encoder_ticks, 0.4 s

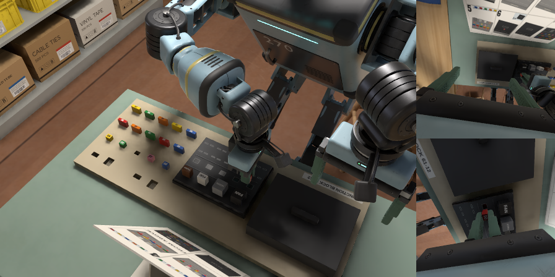R joints 129 -5 -93 74 96 -88 -17, 495 106 77, 0 0 -100, 99 12 0, 12. L joints 154 47 -97 80 108 -108 35, 555 332 285, 0 0 -100, 0 -100 0, 110. Torso joints 294. Camera 941 368 819, -49 -42 -76, -61 79 -3
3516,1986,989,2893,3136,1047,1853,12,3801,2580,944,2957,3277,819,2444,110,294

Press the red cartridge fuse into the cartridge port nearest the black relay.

3501,1973,982,2883,3123,1059,1856,0,3801,2580,944,2957,3277,820,2444,110,294
